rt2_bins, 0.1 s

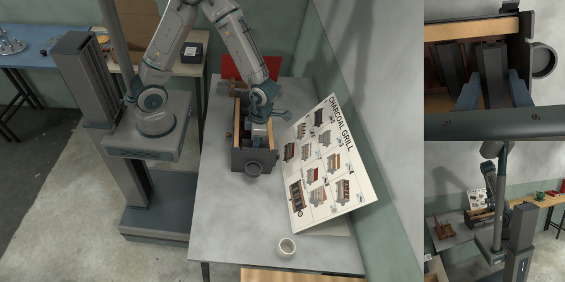R 456 -85 138, 1 -7 -100, 4 -100 7, 35. Base. Camera 373 -680 857, -8 63 -77, 99 12 0

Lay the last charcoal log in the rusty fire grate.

0 128 128 119 128 128 128 187 128 128 128
